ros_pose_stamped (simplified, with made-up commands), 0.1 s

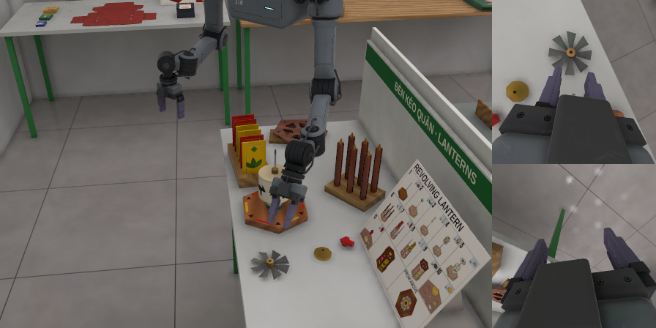R 260 -293 132, 0 0 -100, 0 -100 0, 94. L 547 442 112, 58 8 -81, 16 -99 1, 40. Base. Camera 1536 1134 1080, -65 -54 -54, -63 78 -2
right_pose: {position: {x: 0.2600, y: -0.2928, z: 0.1320}, orientation: {x: -1.000, y: 0.000, z: 0.000, w: 0.000}}
right_gripper: {position: 0.0940}
left_pose: {position: {x: 0.5470, y: 0.4415, z: 0.1123}, orientation: {x: -0.949, y: -0.076, z: -0.306, w: 0.019}}
left_gripper: {position: 0.0401}
base: {forward: 0.0000, left: 0.0000, turn_left: 0.000}

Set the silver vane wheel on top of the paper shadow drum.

right_pose: {position: {x: 0.2600, y: -0.2930, z: 0.1320}, orientation: {x: -1.000, y: 0.000, z: 0.000, w: 0.000}}
left_pose: {position: {x: 0.5767, y: 0.4519, z: 0.0794}, orientation: {x: -0.950, y: -0.072, z: -0.303, w: 0.019}}
base: {forward: 0.0001, left: 0.0001, turn_left: 0.000}
